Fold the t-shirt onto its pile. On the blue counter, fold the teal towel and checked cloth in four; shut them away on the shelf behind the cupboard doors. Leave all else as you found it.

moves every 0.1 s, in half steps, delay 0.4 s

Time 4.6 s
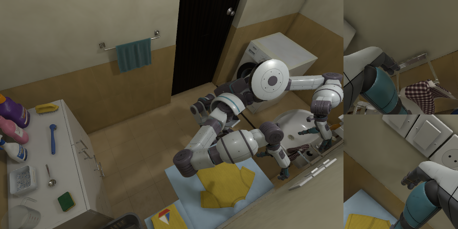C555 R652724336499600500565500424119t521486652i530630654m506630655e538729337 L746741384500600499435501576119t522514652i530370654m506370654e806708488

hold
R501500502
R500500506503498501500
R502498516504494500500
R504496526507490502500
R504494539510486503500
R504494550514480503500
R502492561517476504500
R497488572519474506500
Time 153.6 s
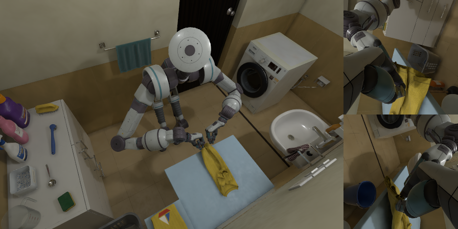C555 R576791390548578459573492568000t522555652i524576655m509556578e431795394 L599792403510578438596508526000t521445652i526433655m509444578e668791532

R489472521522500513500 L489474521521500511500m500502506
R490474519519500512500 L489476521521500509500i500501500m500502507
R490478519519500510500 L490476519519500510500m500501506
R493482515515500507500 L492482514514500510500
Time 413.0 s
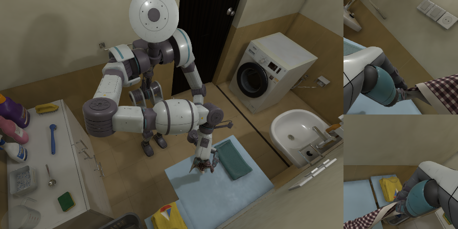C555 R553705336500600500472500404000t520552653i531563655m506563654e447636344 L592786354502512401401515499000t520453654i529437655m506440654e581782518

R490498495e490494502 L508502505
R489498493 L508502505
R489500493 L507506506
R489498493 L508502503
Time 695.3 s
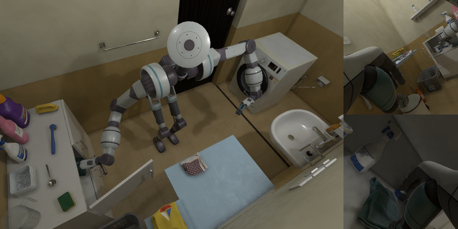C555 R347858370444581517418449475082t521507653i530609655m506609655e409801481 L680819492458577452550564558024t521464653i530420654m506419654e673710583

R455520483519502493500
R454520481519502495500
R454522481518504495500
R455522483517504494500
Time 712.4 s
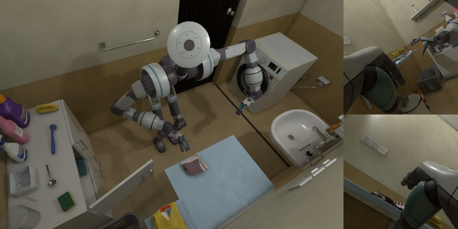C555 R549810392545534418517406471119t522486652i530628654m505630655e410802480 L680819492458577452550564558024t521464653i530420654m506419654e673710583

R514502475492500495500t499510500i500490500m500489500
R514500475494500496500t499510500i500489500m500489500
R517502477494498496500t500511500i500490500m500489500
R514500475494498496500t500501500i500501500m500499500
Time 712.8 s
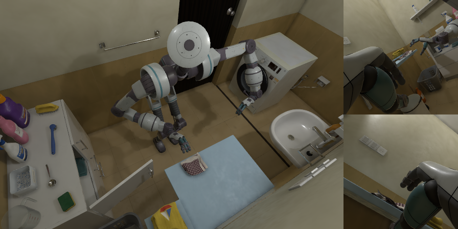C555 R551810389546531417516405473104t522496654i530619655m506622654e412804476 L680819492458577452550564558024t521464653i530420654m506419654e673710583

R514502475492498497500t501509500i500495500m500497500e517512478
R514500475492500497500t500499500i500498500m500498500e518512480
R514502475494500496500t500502500m500495500e519512476
R514502475494498496500t500501500i500499500m500499500e515512473
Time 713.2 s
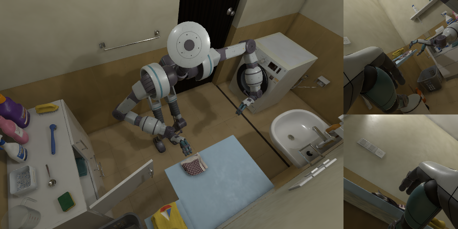C555 R554810384548525416512403478079t521508654i530606655m506608654e415807470 L680819492458577452550564558024t521464653i530420654m506419654e673710583

R514504475495498498500t500512499i500493499m500497499e513510474
R513502474495498498500t500499500i500499500m500499500
R513502474495500498500t500499500m500498500
R512502476497500497500
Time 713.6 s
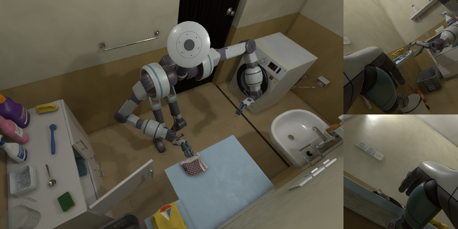C555 R557810379549519415509402483072t522512654i530603655m506605655e419809465 L680819492458577452551564558024t521464653i530420654m506419654e673710583

R511502479497498497500
R508502482
R506502487497500499500
R504500494
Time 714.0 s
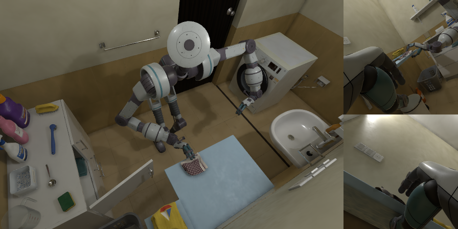C555 R560810374550515415508401487067t522514654i530601655m506603654e422811459 L680819492458577452551564558024t521464653i530420654m506419654e673710583

hold
hold
hold
R499502498t500503500i500497500m500497500
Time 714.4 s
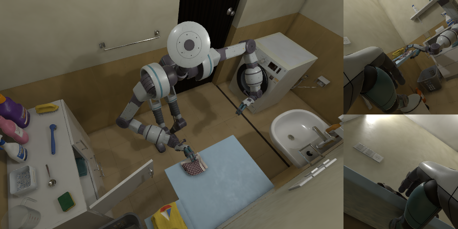C555 R562810370551513415506401489068t521514654i530602655m506602654e425813456 L680819492458577452550564558024t521464653i530420654m506419654e673710583

R501504497t500506500i500494500m500493500
R501506497t500509500i500490500m500490500
R502508499t500511500i500489500m500489500
R502508499t500510500i500489500m500489500
R501506497t500509500i500494500m500495500
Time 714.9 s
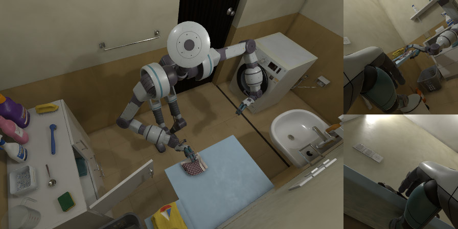C555 R562810370551512415506401489068t521514654i530602655m506602654e425813456 L680819492458577452550564558024t521464653i530420654m506419654e673710583

R499506498t500503500i500496500m500496500
R499508498t500500499i500497499m500499500
R502508499t500504499i500494499m500497500
R502506499t500502500i501500500m500499500
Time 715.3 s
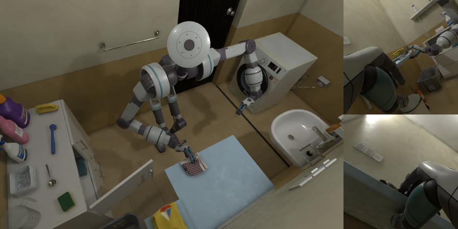C555 R563812369551512415506401489044t522525654i530590655m506590654e426813455 L680819492458577452550564558024t521464653i530420654m506419654e673710583

R502506499i500501500
Ri500503500m500501500
hold
hold
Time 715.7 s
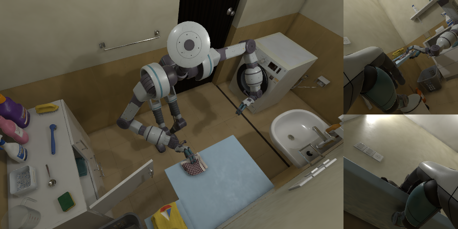C555 R563813369551512415506401489036t522529653i530584654m506586654e426813454 L680819492458577452550564558024t521464653i530420654m506419654e673710583

hold
R500502500
R500504500
R500506500
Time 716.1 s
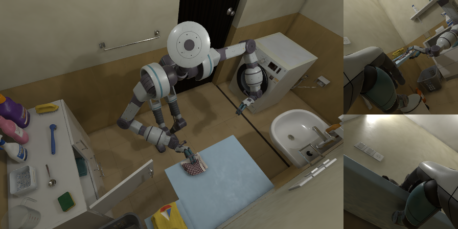C555 R563814369551512415506401489035t522530654i530586654m506586654e426813454 L680819492458577452550564558024t521464653i530420654m506419654e673710583

Ri500499500
R500504500
R500506500m500499500
R500508500i500498500
R500500500m500498500
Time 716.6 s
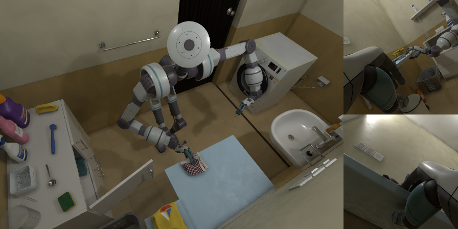C555 R563815369551512415506401489036t522530654i530587654m506587655e426813454 L680819492458577452550564558024t521464653i530420654m506419654e673710583

Ri500496500m500497499
hold
Rm500497499
Ri500497499
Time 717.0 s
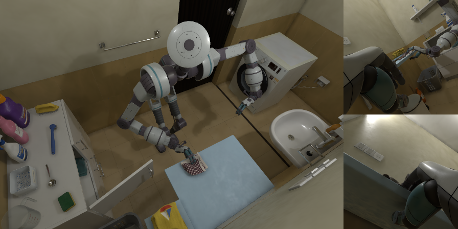C555 R563815369551512415506401489037t522530654i530588655m506588655e426813454 L680819492458577452550564558024t521464653i530420654m506419654e673710583

Ri500497499
Ri500496499
R497502503499500503500
R496502506
R493502511
R494502513
R492502514503500501500
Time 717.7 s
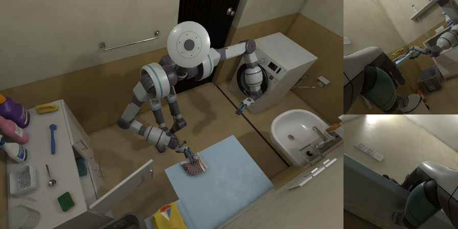C555 R563815369551512415506401489035t522530654i530586655m506586655e426813454 L680819492458577452550564558024t521464653i530420654m506419654e673710583

R492502514
R491502516503500501500
R491502516503500503500
R491502516505500502500
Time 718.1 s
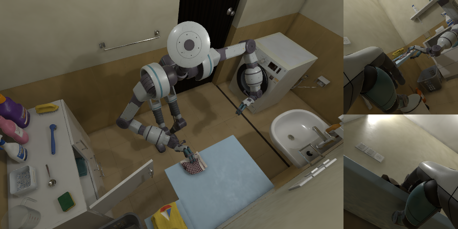C555 R562815371551512415507401490035t522530654i530586655m506586655e425813455 L680819492458577452550564558024t521464653i530420654m506419654e673710583

R489502517505500502500
R489502517505500502500i500496499
R491502516506500504500
R491502516506500504500
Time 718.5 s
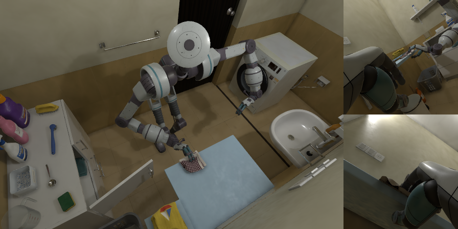C555 R560815374550515415508401488035t522530654i530586655m506586655e423811457 L680819492458577452550564558024t521464653i530420654m506419654e673710583

R491500516506500504500
R493500515505500502500m501498499
R494502513505500502500
R493502511505500502500
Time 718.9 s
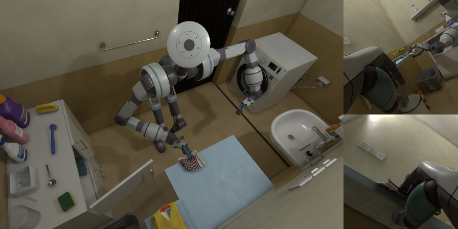C555 R558814377550519416510402484035t522530654i530586655m506586655e420810460 L680819492458577452550564558024t521464653i530420654m506419654e673710583

R495502508i500495499e494496517
R498502505503500501500
Rm499498500
hold
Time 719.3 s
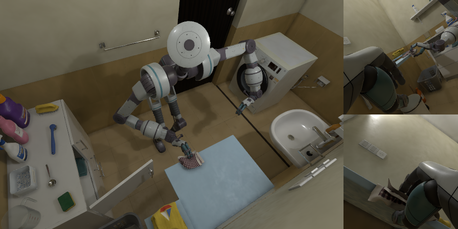C555 R557814380550523416512403481035t522530654i530586655m506586654e417808463 L680819492458577452550564558024t521464653i530420654m506419654e673710583

hold
Ri500496500
hold
R499504498
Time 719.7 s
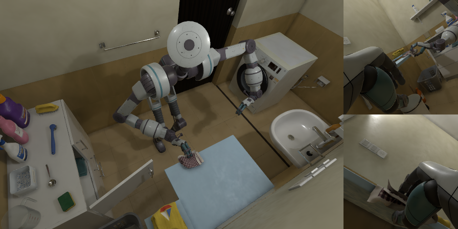C555 R556814381550524417513403480035t522530654i530586654m506585654e417808465 L680819492458577452550564558024t521464653i530420654m506419654e673710583

hold
Ri500496499m500499500
R500500500500500500500
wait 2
Rm500500499
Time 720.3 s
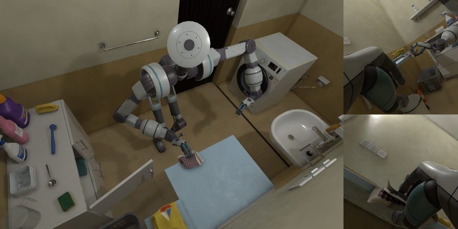C555 R556814381550524417513403480035t522530654i530585655m506585654e417808465 L680819492458577452550564558024t521464653i530420654m506419654e673710583

R500500500
Ri500498499
hold
Rm500501501
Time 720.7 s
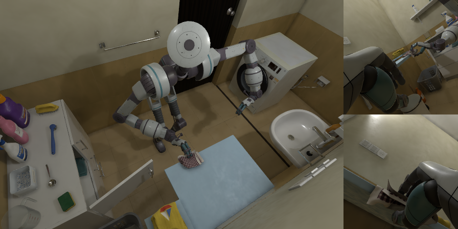C555 R556814381550524417512403480034t522530654i530585655m506585655e417808465 L680819492458577452550564558024t521464653i530420654m506419654e673710583

Ri500499500
Rt500497500i500502500m500503501
R499504498t500494500i500507500m500506500
R499504498498500501500t500490500i500512500m500509500
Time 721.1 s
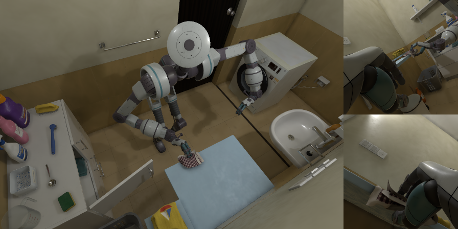C555 R556814381550524417512403480034t522530654i530584654m506585654e417808465 L680819492458577452550564558024t521464653i530420654m506419654e673710583

R499502498497500499500t500489500i500515500m500511500
R500498500497500499500t500490500m500510500
R500498500497500499500
R500498500497500499500
R500498500497500497500
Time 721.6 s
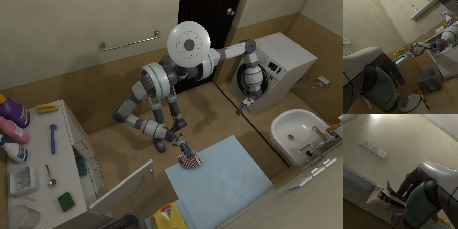C555 R556814381550523417513403480049t522523654i530593654m506593655e417808465 L680819492458577452550564558024t521464653i530420654m506419654e673710583

hold
hold
R501500497497500499500
R505500492494500496500
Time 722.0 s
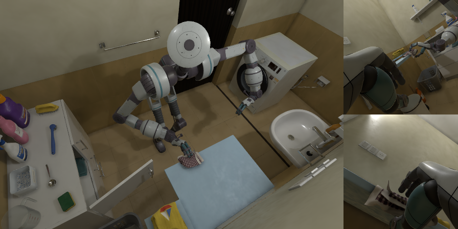C555 R556814381550521416512402482065t521516654i530601654m506601655e417808464 L680819492458577452550564558024t521464653i530420654m506419654e673710583

R508502486492500495500
R509504484492500495500
R509504484492500495500
R509502484492500495500
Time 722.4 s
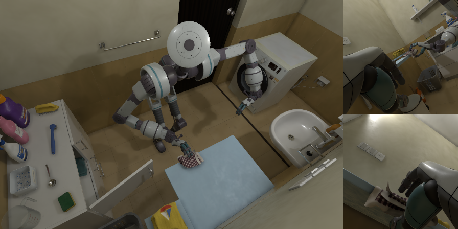C555 R556814381550519416510402484065t521515654i530601654m506601655e417808463 L680819492458577452550564558024t521464653i530420654m506419654e673710583

R506502487492500497500
hold
R501500497
hold
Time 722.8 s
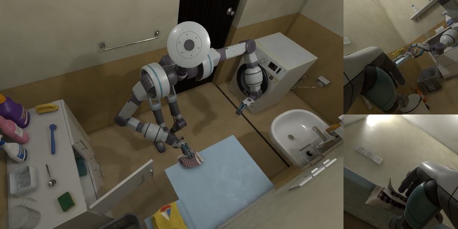C555 R558814377551511415506401490065t521515654i530601654m506601655e420810459 L680819492458577452550564558024t521464653i530420654m506419654e673710583

hold
hold
hold
hold
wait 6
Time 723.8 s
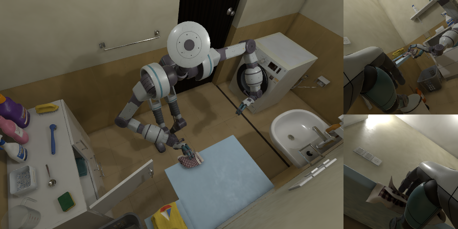C555 R559814376551509414505400493065t521515654i530601654m506601655e422811456 L680819492458577452550564558024t521464653i530420654m506419654e673710583

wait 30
Rt500505500i500497501m500497500
Rt500508500i500493501m500493500
Rt500511500i500490501m500490500
Rt500512500i500489500m500489500
R502498499t500510500m500489500
Rt500503500i500493500m500495500
Rt500503500i500495500m500496500
R501498502t500507498i500493499m500497499
Rt501518496i500488497m500493498
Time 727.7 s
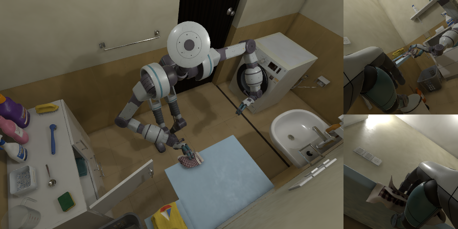C555 R559814376551509414505400493046t522526654i530592655m506592655e422811456 L680819492458577452550564558024t521464653i530420654m506419654e673710583

Rt501520495i500487497m500492498
Rt501511497i500493498m500496499
Rt500506499i500496499
R500500500
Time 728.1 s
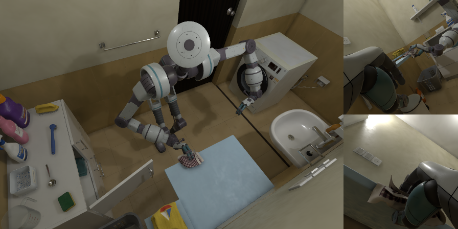C555 R559813376551509414505400493032t522532654i530584655m506585655e422811456 L680819492458577452550564558024t521464653i530420654m506419654e673710583

hold
Ri500495499m500497499
Rt501507498m500497500
hold
Rt500504499i499497500m500498500
R499502503502500499500t500502500i499498500
R496502506t500501500i500499500m500499500
R495502510
R494500513503500501500t500501500
R494500513505500502500
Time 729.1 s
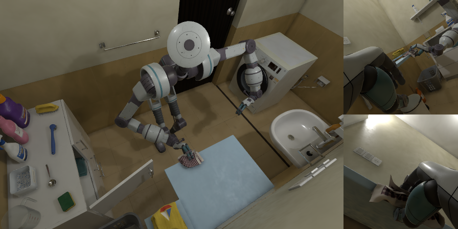C555 R559813376551509414505400493022t522537652i530580654m505581654e422811456 L680819492458577452550564558024t521464653i530420654m506419654e673710583

R493500511506500504500t499500500
R493500511508500503500i500499500
R495498508508500503500
R497498508508500505500
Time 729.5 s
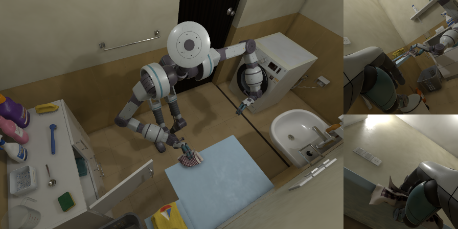C555 R558813378551510415505400491024t522537653i530581655m505582655e421811458 L680819492458577452550564558024t521464653i530420654m506419654e673710583

R497500508508502505500
R495500508508502505500t501500500
R496500506508500503500
R497500503
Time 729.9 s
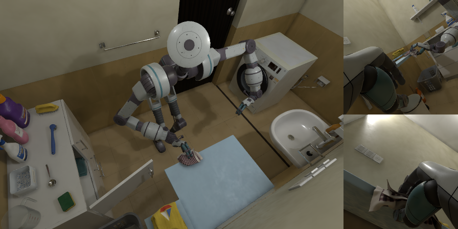C555 R557813380551515415507401486024t521537653i530581655m505582655e419809461 L680819492458577452550564558024t521464653i530420654m506419654e673710583

hold
hold
hold
hold
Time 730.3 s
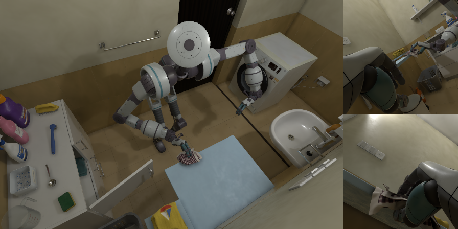C555 R556813381550522416511402481024t521537653i530581655m505582655e417808464 L680819492458577452550564558024t521464653i530420654m506419654e673710583

Rt500499500
R500498500t500505499i500495499m501496499
R501494502501500502500t501514496i499490497m501493498
R499490503t502523493i499484495m501491497
R499490503t502522493i499485495m500491497
R500490500
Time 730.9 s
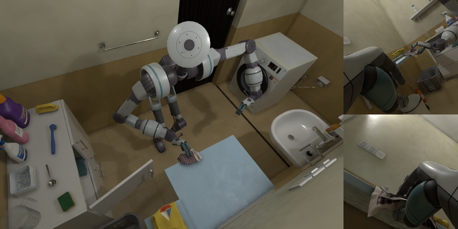C555 R556813382550522416511403480024t522536653i530581655m505581655e417808464 L680819492458577452550564558024t521464653i530420654m506419654e673710583

R500492500498500501500t501513496i500490497m500495499
R500492500t501513495i500489496m500496499
R500492500t501514495i500487496m500496499
Rt501515494i500486495m500495498
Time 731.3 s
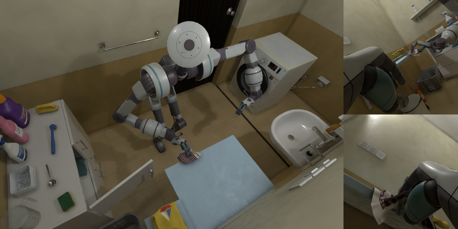C555 R556811382550523416512403480000t523551649i529571652m506573652e416807465 L680819492458577452550564558024t521464653i530420654m506419654e673710583

hold
Rt501516494i500485495m500495499
hold
hold
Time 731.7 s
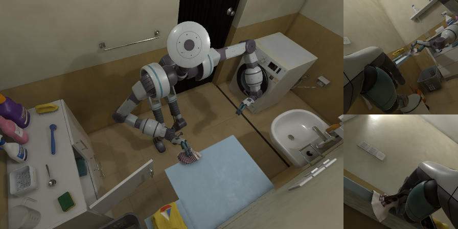C555 R556810382550523416512403481000t523552650i529572653m506571652e416807465 L680819492458577452550564558024t521464653i530420654m506419654e673710583

Rt501517493i499484494m501495498
Rt501518493
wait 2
R499488498m500495498
R501476497499500498500
R501462497499502496500i499483494e504502509
R500454496497502497500e505502513
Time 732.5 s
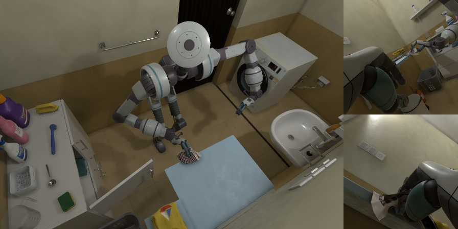C555 R556810382550522416512403481000t523552651i530571654m506568652e416807465 L680819492458577452550564558024t521464653i530420654m506419654e673710583

R498448494497502497500t501519492e504502509
R497444493495504498500m500495498
R493442488494504496500
R492442486494504496500
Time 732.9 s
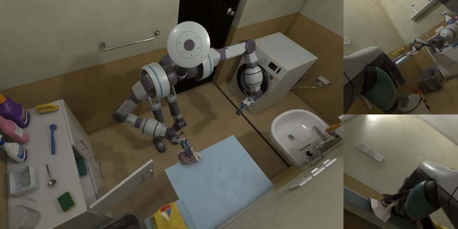C555 R556804382549521416510402481000t523552651i530571654m506568652e416807466 L680819492458577452550564558024t521464653i530420654m506419654e673710583

R492444484494504496500i500483493
R492446484492506497500m501495498
R491444482492506497500
R491444482492506497500t501520492e513508501
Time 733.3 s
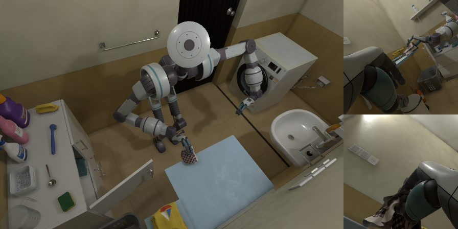C555 R555792379548517414508402485000t523551651i530571654m506567652e417808467 L680819492458577452550564558024t521464653i530420654m506419654e673710583

R491448482492506497500
R492454486494504496500
R494462489495504498500
R495472491
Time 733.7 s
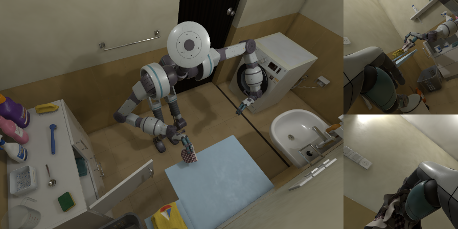C555 R553780376545512412505401489000t524551651i531570654m506566652e418809466 L680819492458577452550564558024t521464653i530420654m506419654e673710583

R496484495497502499500
hold
hold
hold
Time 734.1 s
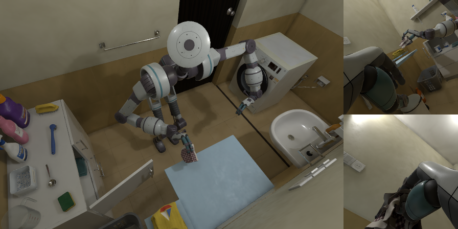C555 R551771373542508410503400493000t524552651i531571654m506567653e420810466 L680819492458577452550564558024t521464653i530420654m506419654e673710583

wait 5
R485498493500504500500
R468494484500508500500
R448490477498512501500
R434490472498516501500
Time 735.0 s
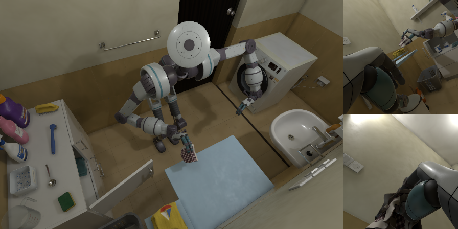C555 R551770373542507409503400493000t524552651i531571654m506567653e421810466 L680819492458577452550564558024t521464653i530420654m506419654e673710583

R423488467500520500500e476482526
R418486465499522498500e481484529
R416484464497522499500e480484527
R414486464498522501500e479486525
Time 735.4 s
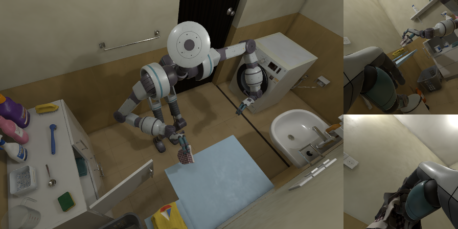C555 R543769369536507407503400494000t524552651i531571654m506567653e418809467 L680819492458577452550564558024t521464653i530420654m506419654e673710583

R412488465498524501500e483486528
R410492470499524498500e486486531
R408494477499524498500
R407496482500526500500
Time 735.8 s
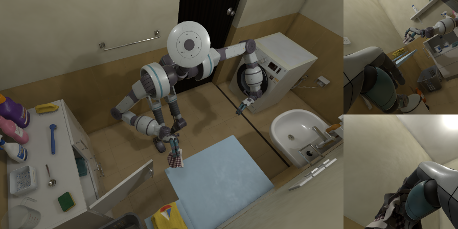C555 R525766361523506403501400495000t524552651i531571654m506567653e413805471 L680819492458577452550564558024t521464653i530420654m506419654e673710583

R407498486500526500500
R407500490500528500500
R407502490500528500500
R407502490502528499500
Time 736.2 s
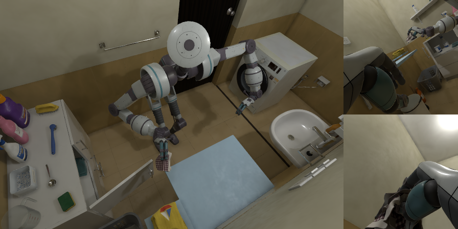C555 R506764355508505400500400495000t524552651i531571654m506567653e408801476 L680819492458577452550564558024t521464653i530420654m506419654e673710583

R407502490502526499500
R405504491502526499500
R405506493500526500500
R406508495500528500500
